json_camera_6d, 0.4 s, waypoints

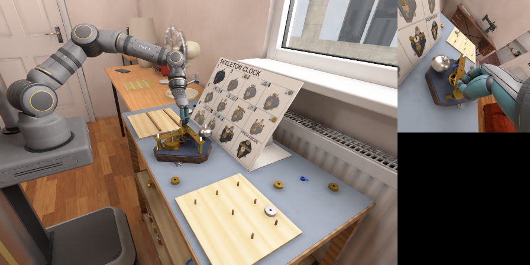R -54 -41 750, -1 87 49, 16 49 -86, 0, tips 25 46 96, 18 48 104, 6 50 104. Base. Camera 428, 1 -87 -50
{"arm": {"position": [-0.054, -0.041, 0.750], "rotation": [0.987, -0.071, 0.143, 0.160, 0.488, -0.858], "gripper": 0.000, "thumb": [0.025, 0.046, 0.096], "index": [0.018, 0.048, 0.104], "middle": [0.006, 0.050, 0.104]}, "base": [0.000, 0.000, 0.000]}

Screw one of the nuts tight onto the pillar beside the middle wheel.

{"arm": {"position": [-0.056, -0.043, 0.753], "rotation": [0.984, -0.075, 0.160, 0.176, 0.491, -0.853], "gripper": 0.010, "thumb": [0.015, 0.024, 0.104], "index": [0.020, 0.057, 0.105], "middle": [0.006, 0.056, 0.104]}, "base": [0.000, 0.000, 0.000]}
